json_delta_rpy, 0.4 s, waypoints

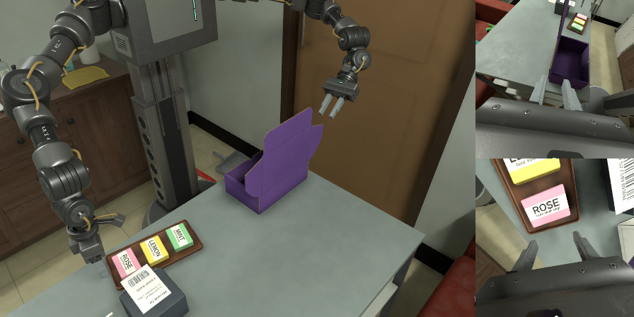R 506 -585 844, 2 2 -100, 97 -24 2, 70. L 627 220 1001, 7 -80 -60, -100 -8 -2, 30. Base. Camera 1193 -676 1609, -60 52 -61, 68 73 -5

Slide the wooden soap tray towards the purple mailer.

{"right": {"position": {"x": -1.1, "y": -19.0, "z": -2.2}, "rotation": {"roll": -0.7, "pitch": 1.0, "yaw": 2.9}}, "left": {"position": {"x": 4.7, "y": 1.3, "z": 3.7}, "rotation": {"roll": -0.8, "pitch": -0.6, "yaw": -3.5}}}
